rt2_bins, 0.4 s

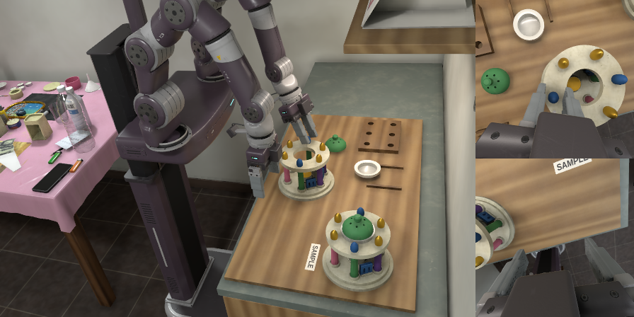R 342 -225 183, -1 0 -100, -12 -99 0, 94. L 397 36 147, 37 -16 -91, -42 -91 -1, 30. Base. Camera 673 -1109 944, -34 74 -58, 94 31 -14

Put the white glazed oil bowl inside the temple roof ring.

0 128 128 128 128 128 128 0 150 130 154 132 137 136 174 128 128 128
